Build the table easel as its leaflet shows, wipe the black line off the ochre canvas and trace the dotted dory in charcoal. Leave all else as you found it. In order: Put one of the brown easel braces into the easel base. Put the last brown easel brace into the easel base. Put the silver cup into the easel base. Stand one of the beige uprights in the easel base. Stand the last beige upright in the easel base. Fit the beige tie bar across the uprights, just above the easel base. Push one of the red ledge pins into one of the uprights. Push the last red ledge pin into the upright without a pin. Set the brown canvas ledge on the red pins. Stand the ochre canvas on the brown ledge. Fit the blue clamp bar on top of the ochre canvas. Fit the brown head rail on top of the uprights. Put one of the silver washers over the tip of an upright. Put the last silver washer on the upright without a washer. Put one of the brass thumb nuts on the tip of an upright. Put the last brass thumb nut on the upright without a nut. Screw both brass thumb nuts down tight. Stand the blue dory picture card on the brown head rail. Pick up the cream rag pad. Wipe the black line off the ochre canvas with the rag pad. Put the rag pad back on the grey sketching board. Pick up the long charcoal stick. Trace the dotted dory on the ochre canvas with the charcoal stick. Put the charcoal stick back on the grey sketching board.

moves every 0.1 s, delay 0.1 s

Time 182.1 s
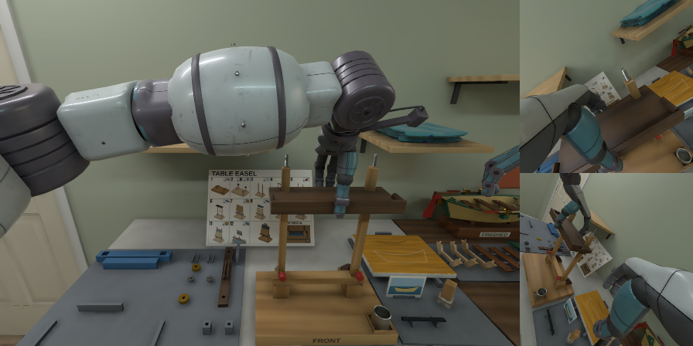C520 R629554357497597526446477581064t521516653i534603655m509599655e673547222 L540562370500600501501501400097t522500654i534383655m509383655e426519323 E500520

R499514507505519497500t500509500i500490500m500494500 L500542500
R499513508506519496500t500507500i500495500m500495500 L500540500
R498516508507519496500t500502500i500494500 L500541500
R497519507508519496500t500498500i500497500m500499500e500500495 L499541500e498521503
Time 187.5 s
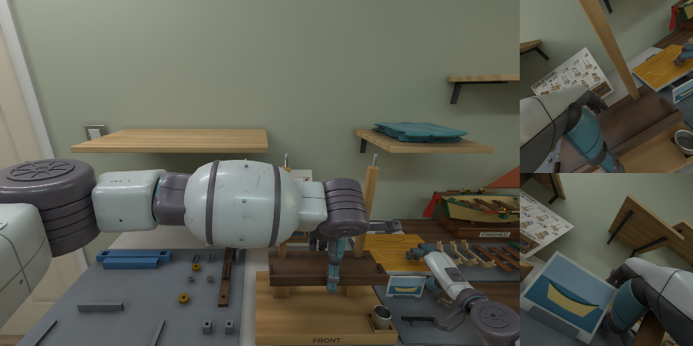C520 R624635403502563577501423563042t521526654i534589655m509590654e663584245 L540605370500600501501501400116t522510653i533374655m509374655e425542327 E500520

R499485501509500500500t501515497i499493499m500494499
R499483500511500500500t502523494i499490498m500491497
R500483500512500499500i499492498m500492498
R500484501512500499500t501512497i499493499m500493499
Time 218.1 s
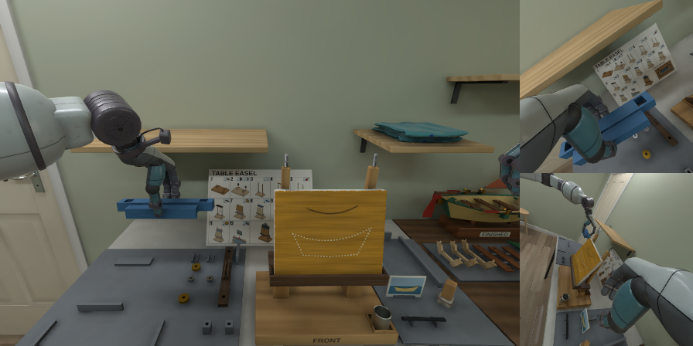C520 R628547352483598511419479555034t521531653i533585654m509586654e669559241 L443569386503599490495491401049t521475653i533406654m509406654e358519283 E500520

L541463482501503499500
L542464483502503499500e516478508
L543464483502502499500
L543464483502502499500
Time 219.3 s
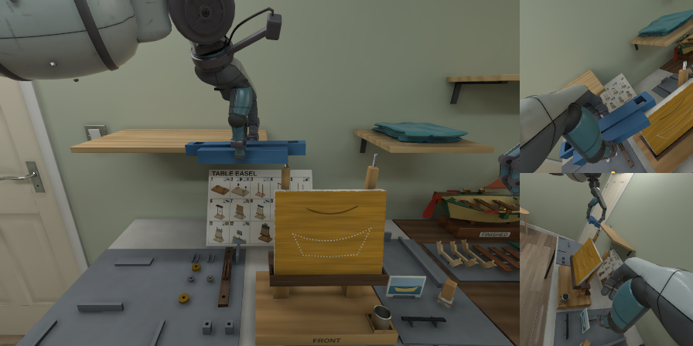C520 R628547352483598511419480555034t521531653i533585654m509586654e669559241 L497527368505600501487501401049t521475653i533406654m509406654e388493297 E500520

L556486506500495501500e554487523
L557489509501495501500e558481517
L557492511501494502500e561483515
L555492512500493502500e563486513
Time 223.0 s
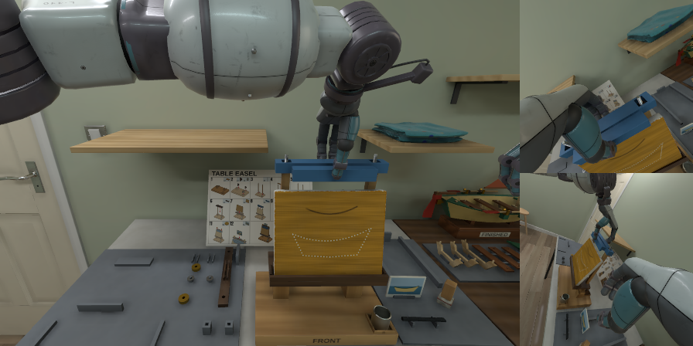C520 R628547352483598511419479555034t521531653i533585654m509586654e669559241 L540542375500600502503502400049t521475653i533406654m510406654e429494314 E500520

L500518500t504466491e498505502
L500516500e498505502
L500512500e499505503
L500509500e499504502
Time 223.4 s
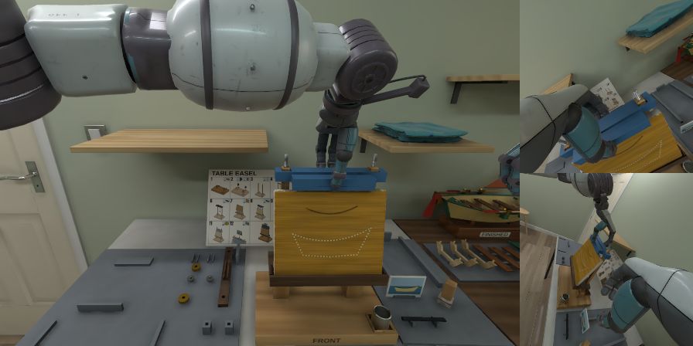C520 R628547351483598511419479555034t521531653i533585654m509586654e669559241 L540549375500600502503502400049t521475653i533406654m510406654e429495315 E500520

L500508500e498503501
L500508500
L500505500
hold
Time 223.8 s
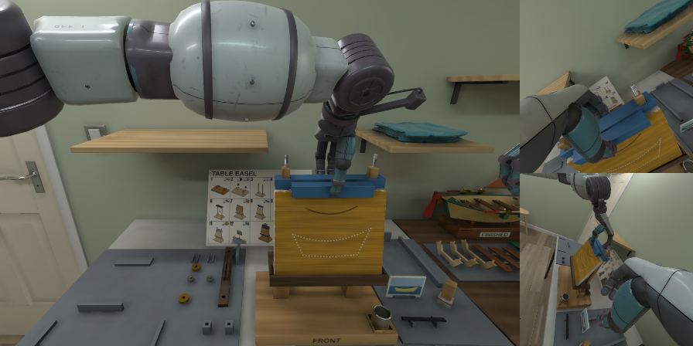C520 R628547352483598511419479555034t521531653i533585654m509586654e669559241 L540552375500600502503502400049t521475653i533406654m510406654e429497315 E500520

hold
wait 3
Lt503474494i499514498m499514497
Lt501491499i500505500m500505499
Lt500501500i500499500m500499500
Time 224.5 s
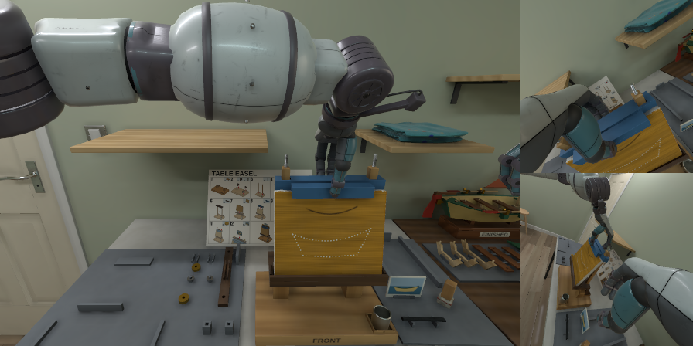C520 R628547352483598511419479555034t521531653i533585654m509586654e669559241 L540552375500600502503502400049t521475653i534406654m509406654e429497315 E500520

hold
Li500499500m500499500
Lt500501500i500499500
Lt500503500i500497500m500498500
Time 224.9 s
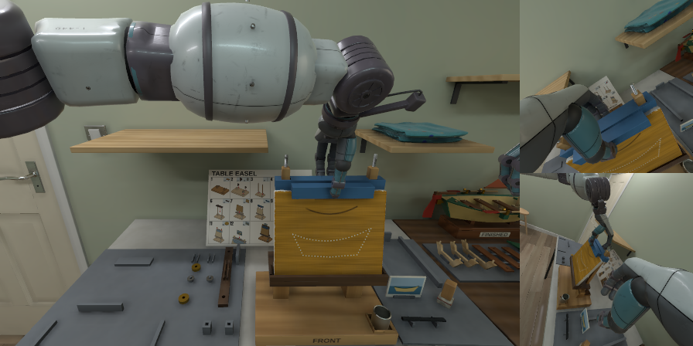C520 R628547352483598511419479555034t521531653i533585654m509586654e669559241 L540552375500600502503502400053t521477653i534404655m510404654e429497315 E500520

Lt500508500i500493500m500493500
Lt500509500i500493500m499491500
Lt500506500i500496500m499494500
Lm500499500
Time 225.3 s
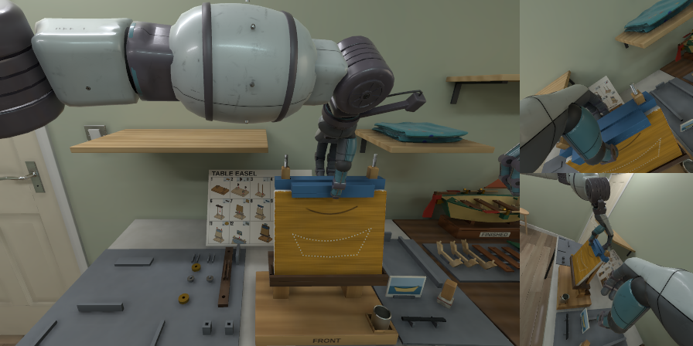C520 R628547352483598511419479555034t521531653i533585654m509586654e669559241 L540553375500600502503502400068t521485653i534397655m509396655e429497315 E500520

Li500502500m500503500
Lt500499500
hold
hold
hold
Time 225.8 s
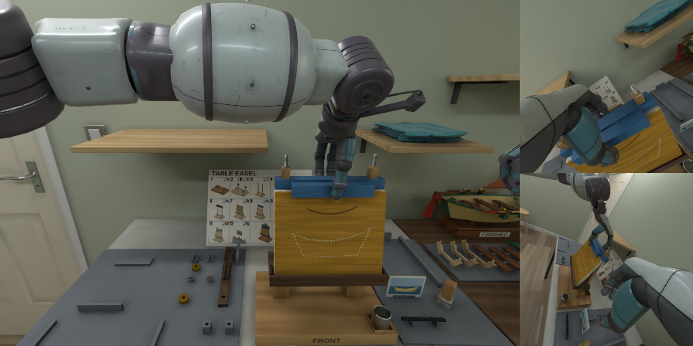C520 R628547352483598511419479555034t521531653i533585654m509586654e669559241 L540552375500600502503502400067t521485653i534399655m509398655e429497315 E500520

L500488500
L499476498501501500500t500499500i500502500m500502500
L496470493504504500500t500495500i500505500m500505500
L492474487507507501500t500492500i500508500m500509500e483485489
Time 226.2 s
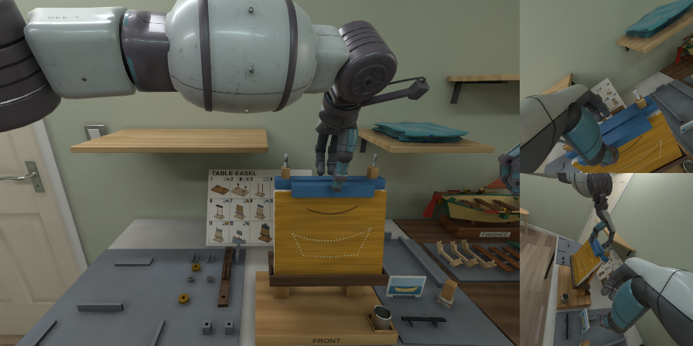C520 R628547352483598511419479555034t521531653i533585654m509586654e669559241 L540545374500600504500504400064t521484653i534400655m509400655e427494314 E500520

L487481482510511502500t500489500i500510500m500511500e474487487
L485486479511514502500t500489500i500511500m500511500e468490486
L483491478512515502500t500490500i500512500m500511500
L483490479512514502500t500491500i500505500m500505500
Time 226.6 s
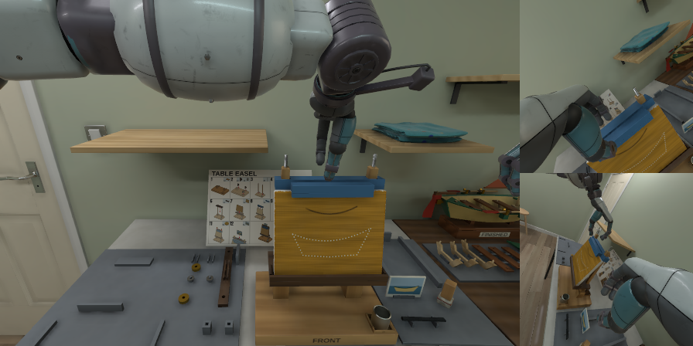C520 R628547352483598512419479555034t521531653i533585654m509586654e669559241 L534538367499598520482520404038t521472653i534413655m509413655e415490308 E500520

L483493478512514502500t500498500i500505500m500505500
L481494478512514502500t500497500i500503500m500503500
L475500479511514502500t500498499m500502499e456506483
L468507481509513502500t501487497i499507498m500506498
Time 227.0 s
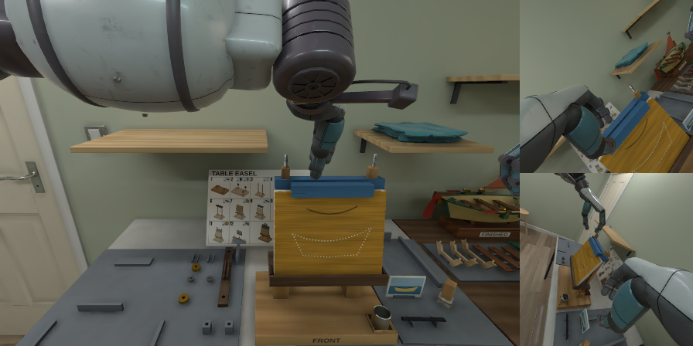C520 R628547352483598512419479555034t521531653i533585654m509586654e669559241 L526536358502593537463535414029t521467653i534418655m509418654e399491302 E500520

L461519488504508500500t500498500i500501500m500501500
L458529496499503498500t501496499i499503499m500502499e453529486
L459538505495498497500t500505502i500497501m500498501e461528488
L463541510492495497500t500503501m500498501e469527491
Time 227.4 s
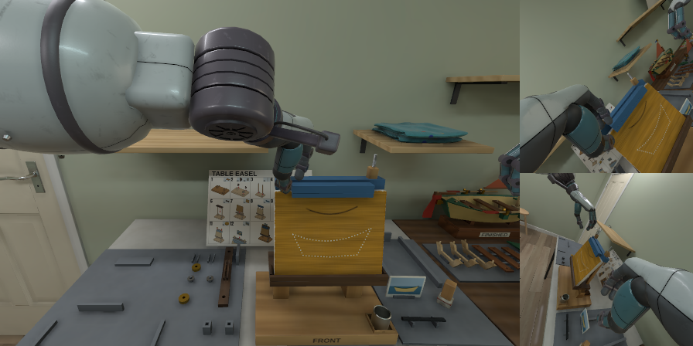C520 R628547352483598512419479555034t521531653i533585654m509586654e669559241 L510546356506592539458538417021t522462652i533421654m509421653e380501296 E500520

L466543513490494497500e474528494
L467543514490495498500e476528494
L468544517491498499500e478527493
L469545520492502499500e479529492
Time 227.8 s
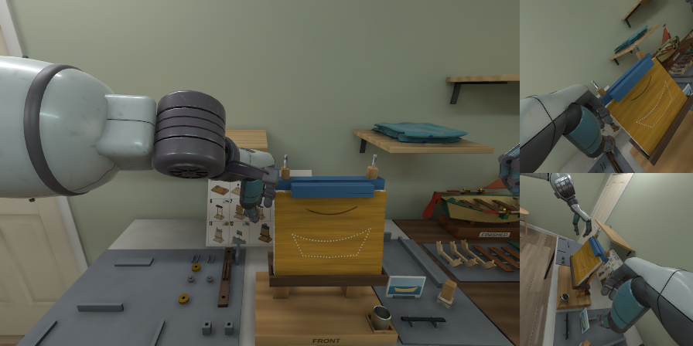C520 R628547352483598512419479555034t521531653i533585654m509586654e669559241 L496564361507596527464528411026t521465653i533419655m509419655e370513293 E500520

L472544523492507500500e479527491
L475544524493510501500e484523493
L480542526495514502500
L484539526496517503500
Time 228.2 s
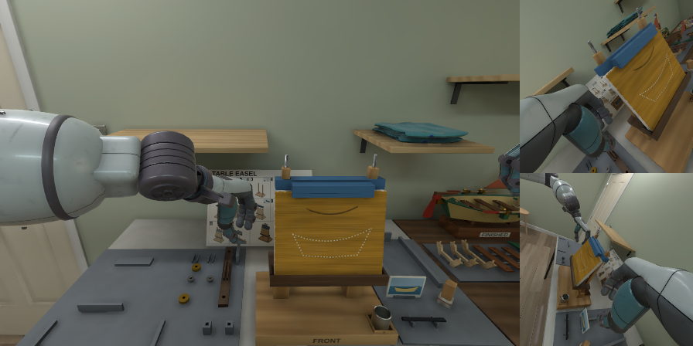C520 R628547352483598512419479555034t521531653i533585654m509586654e669559241 L486583370509598516452518414026t521465653i533419655m509419655e364523291 E500520

L487535525497518503500
L491531523498519502500
L492529522499519502500
L493528522499519503500
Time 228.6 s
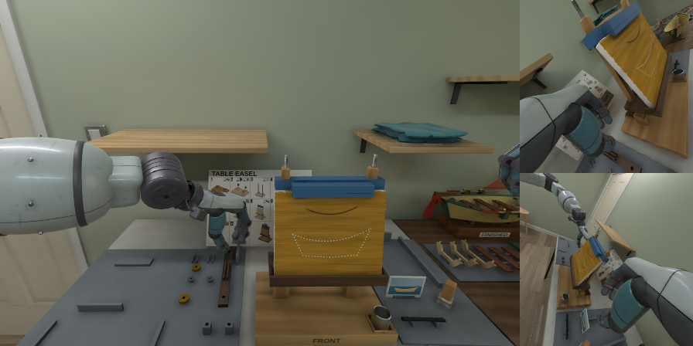C520 R628547352483598512419479555034t521531653i533585654m509586654e669559241 L482596379509599510430513430026t521465653i533419655m509419655e364530293 E500520

L493528522499519503500
L494528522499519503500e512523515
L493529522499519503500e515526517
L493528522498519503500e517527517
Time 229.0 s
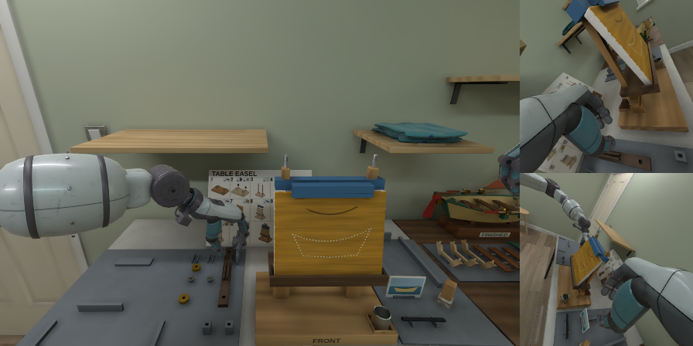C520 R628547352483598512419479555034t521531653i533585654m509586654e669559241 L479607388507600506413508451026t521465653i533419655m509419655e369539299 E500520

L493529522498519503500
L494527522499519504500
L494530521499519504500
L494527521499519503500
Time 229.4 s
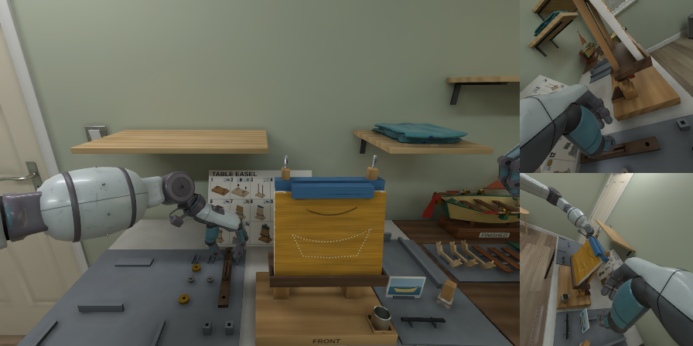C520 R628547352483598511419480555034t521531653i533585654m509586654e669559241 L476619397503600502403504476026t521465653i533419655m509419655e379552307 E500520

L494524518499517503500
L496519515499513503500
L498511509500507502500
hold
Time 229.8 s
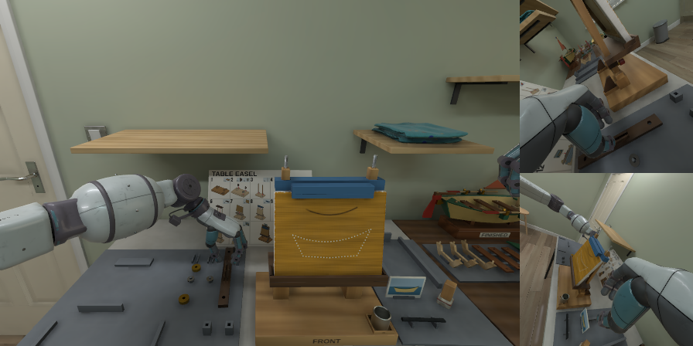C520 R628547352483598511419480555034t521531653i533585654m509586654e669559241 L474628403501600500400501495026t521465653i533419655m509419655e388559313 E500520

hold
hold
hold
L500500500
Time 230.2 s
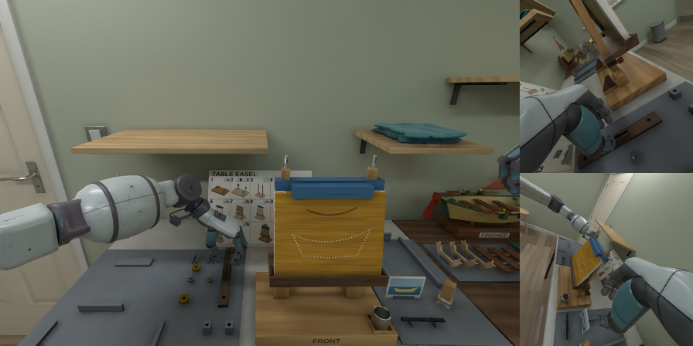C520 R628547352483598512419479555034t521531653i533585654m509586654e669559241 L474628404501600500400501495026t521465653i533419655m509419655e388559313 E500520

hold
hold
hold
L498508503499501501500e505500503
L496516505e508504505
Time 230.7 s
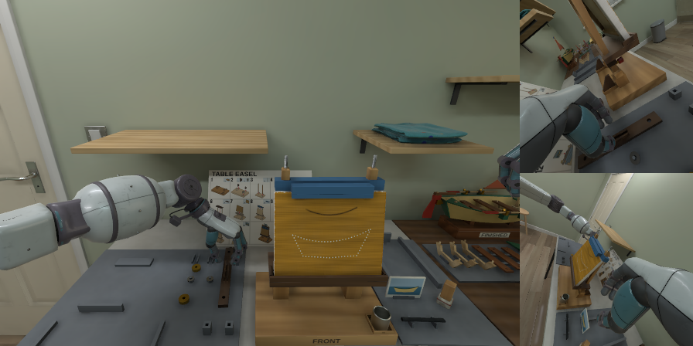C520 R628547352483598512419479555034t521531653i533585654m509586654e669559241 L474628404500600500400500496026t521465653i533419655m509419655e389558313 E500520

L497520504
L498517502499500500500
L499516500
L500514500
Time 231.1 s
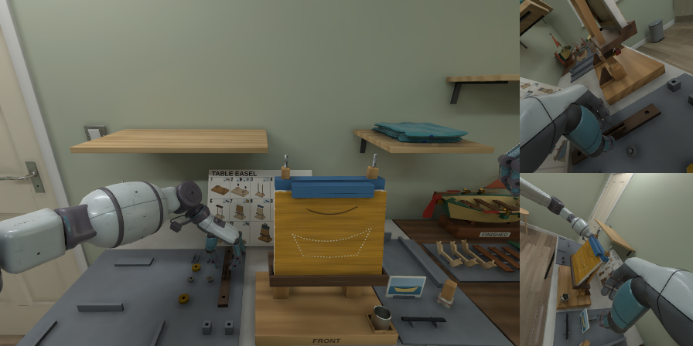C520 R628547352483598511419479555034t521531653i533585654m509586654e669559241 L473635405500600498400500496026t521465653i533419655m509419655e391562314 E500520

L500509500
L500503500
hold
L500500500t500498500i500502500m500502500
Lt500495500i500505500m500505500
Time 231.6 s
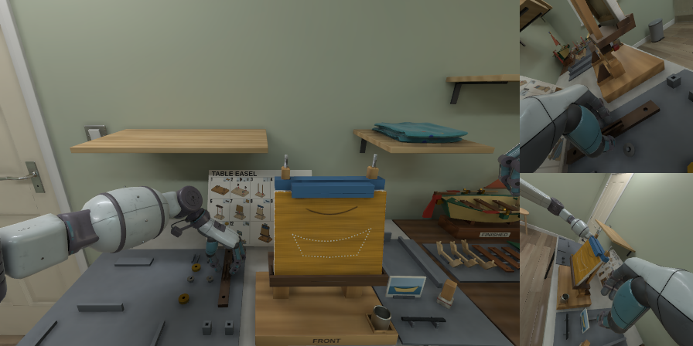C520 R628547352483598511419479555034t521531653i533585654m509586654e669559241 L473638405500600498400500496026t521465653i533419655m509419655e391563314 E500520

Lm500505500
Lt500495500i500505500m500506500
Lt500496500i500505500m500500499
Lt500496500i500505500
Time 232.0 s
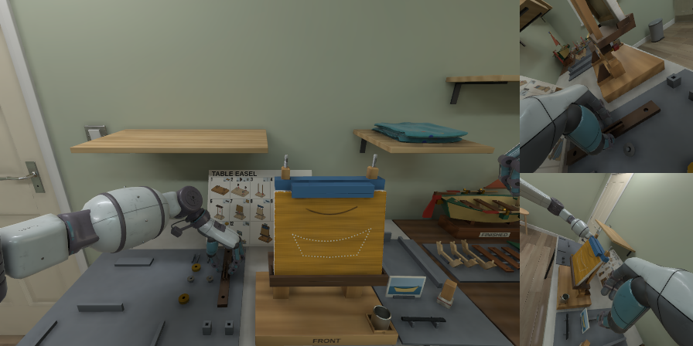C520 R628547352483598511419479555034t521531653i533585654m509586654e669559241 L473638405500600498400500496015t522460653i533425655m509424655e391563314 E500520

Lt500501500i500506500
Lt501489496i499506497m500507498
Lt502476491i498511495m499514496
Lt504465485i497515493m499518493
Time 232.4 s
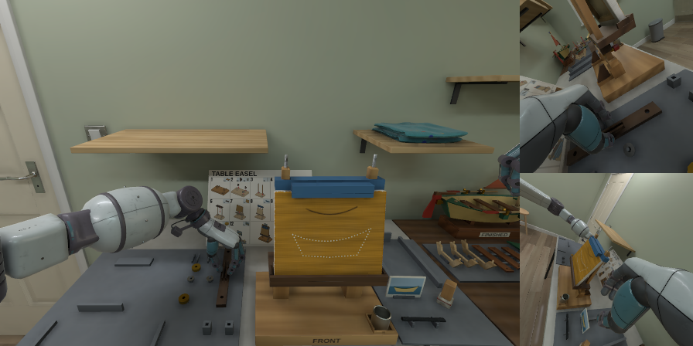C520 R628547352483598511419479555034t521531653i533585654m509586654e669559241 L473638405500600498400500496011t521458653i534428655m509426653e391563314 E500520

Lt504468487m499515494
Li497516494
hold
hold
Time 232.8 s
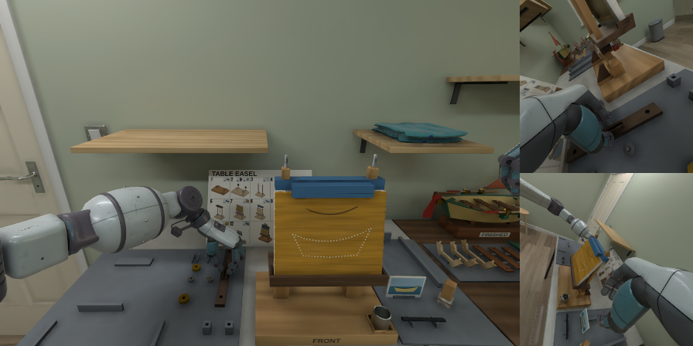C520 R628547352483598511419479555034t521531653i533585654m509586654e669559241 L473638405500600499400500496009t521456652i533428654m510427654e391563314 E500520

hold
L500489500
L500478500e497486500
L501470499500499500500
L502470495500498501500
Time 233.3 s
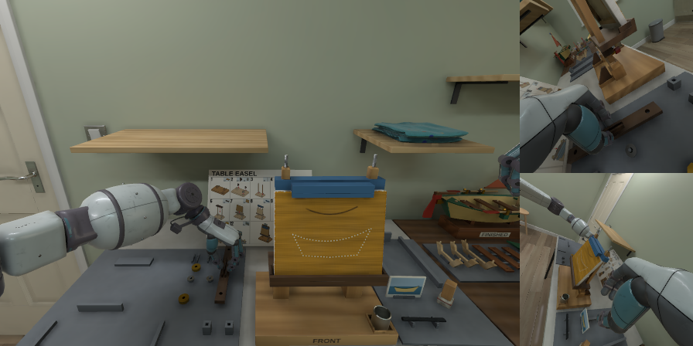C520 R628547352483598511419479555034t521531653i533585654m509586654e669559241 L473632405500600499400500496009t521456652i533428654m510427654e390559314 E500520

L504469491500495501500
L506469485499492501500e484478492
L509469476499488501500e478473488
L513468469499484501500e474468483
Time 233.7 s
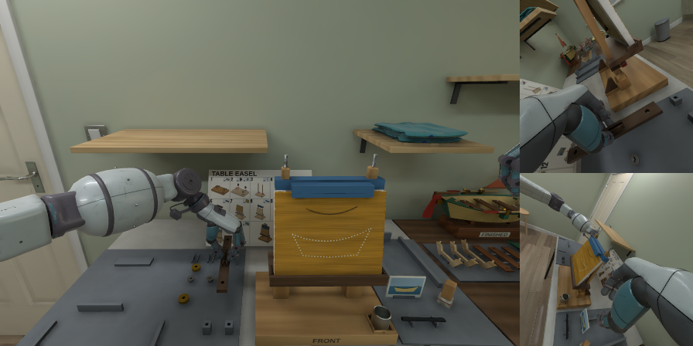C520 R628547352483598511419479555034t521531653i533585654m509586654e669559241 L475620400498600498401498487009t521456652i533428654m510427654e384550310 E500520

L515468464499482501500e475466482
L515467464499481501500t505469487m498515492e480462483
Re500499500 L515470463498481501500e484463484
L515467464498481501500
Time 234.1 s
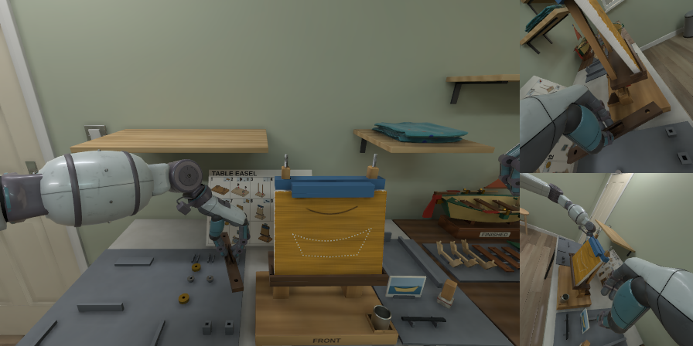C520 R628547352483598512419479555034t521531653i533585654m509586654e669559241 L480607386496600496408495462009t522456652i533427654m509427654e375535303 E500520

L515470463498481501500
L516468464498481501500
L515468463498481502500e500460488
L516467464498481502500e503460489
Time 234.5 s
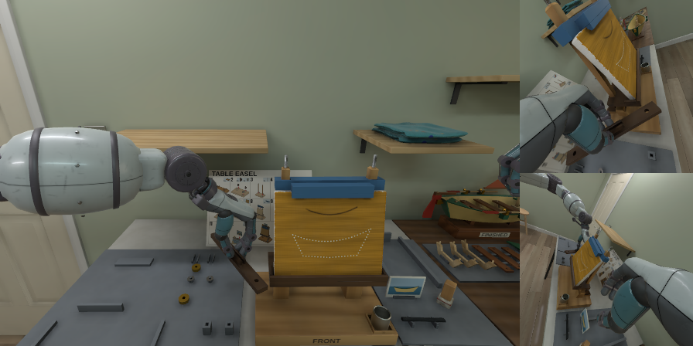C520 R628547352483598511419479555034t521531653i533585654m509586654e669559241 L487594370496600493421492439009t522456652i533427654m509427653e373520298 E500520

L519464464499482501500e508462491
L521462466499483501500e510463492
L524459470500486500500e514463494
L526457473501488500500e516469497
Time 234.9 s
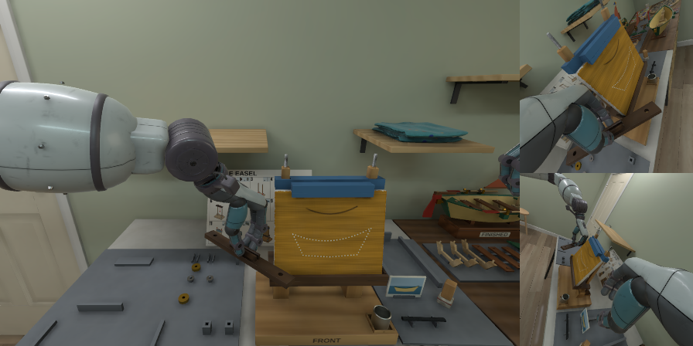C520 R628547352483598511419479555034t521531653i533585654m509586654e669559241 L494579356496600491440490421009t522456652i533427654m509427653e376504294 E500520

L528456478502491499500e515482502
L529456482503494499500e517488506
L530456488504495499500e519493510
L531455493504495499500e524488510
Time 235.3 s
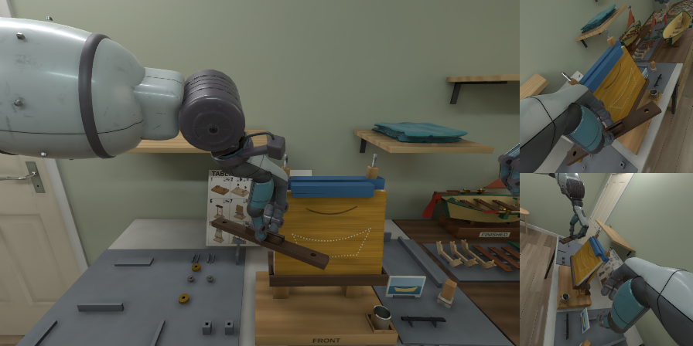C520 R628547352483598511419479555034t521531653i533585654m509586654e669559241 L506561347498600495449494414009t522456652i533427654m509427653e383497296 E500520

L532456501503494498500e528490513
L533456509503492498500e533490515
L532460518502489499500
L530464527502487500500
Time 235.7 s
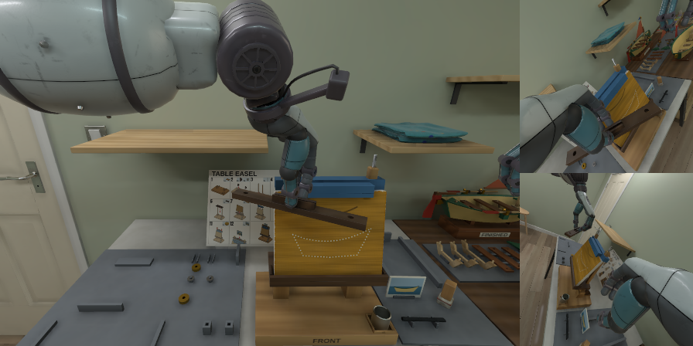C520 R628547352483598511419480555034t521531653i533585654m509586654e669559241 L519543349500600499459499409009t522456652i533427654m509427653e396493302 E500520

L529466534502485500500e545491516
L527470538501484500500e547495517
L525473541501484500500e549491512
L524474542501484500500e550485506
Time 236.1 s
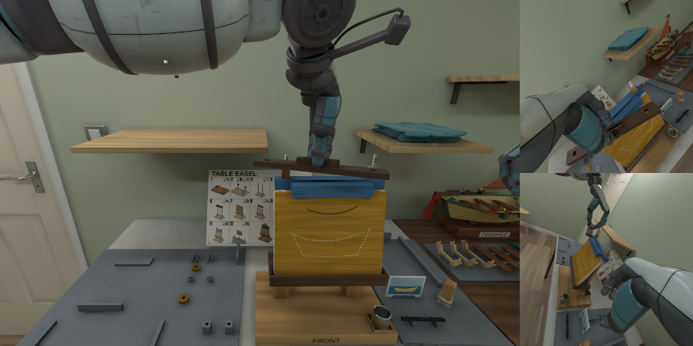C520 R628547352483598511419480555034t521531653i533585654m509586654e669559241 L530530363500600500479500402009t522456652i533427654m509427653e416488307 E500520

L522479538501485500500
L519486532501487500500
L512501520501491500500
L505512510
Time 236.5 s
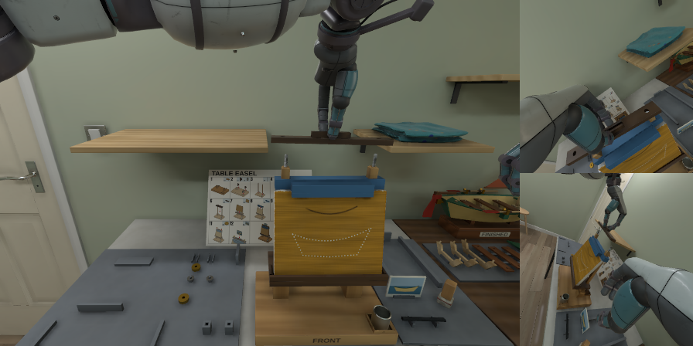C520 R628547352483598511419479555034t521531653i533585654m509586654e669559241 L539522377500600500499500400009t522456652i533427654m509427653e432486310 E500520

L499512503t504470488
hold
L499500499501500500500
hold
